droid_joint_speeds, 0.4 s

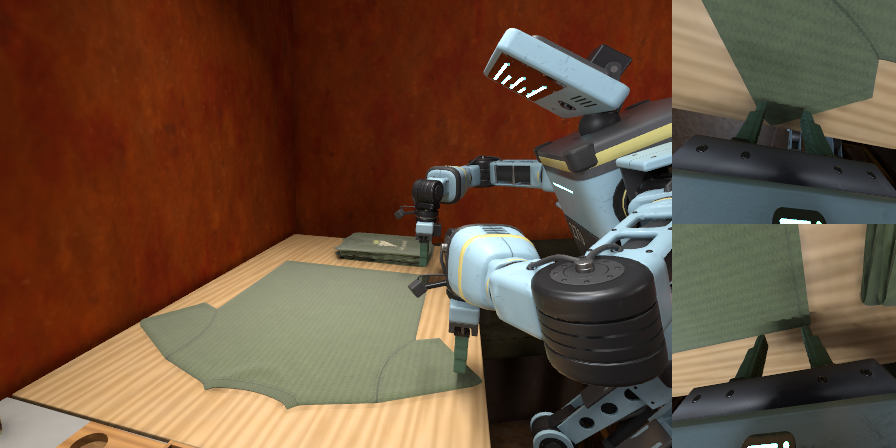R joints 114 51 -96 114 85 -83 63, 458 -234 71, 0 0 -100, 0 -100 0, 48. L joints 95 60 -85 135 73 -88 75, 350 236 36, -1 0 -100, -1 -100 0, 48. Torso joints 403. Base. Camera 376 919 427, 29 -93 -21, -95 -30 1

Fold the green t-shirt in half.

[-0.17, -0.02, -0.06, -0.08, -0.17, 0.14, -0.03, 0.56, -0.03, -0.01, -0.02, -0.02, -0.05, 0.02, 0.00, 0.56, 0.000, 0.000, 0.000, 0.000]
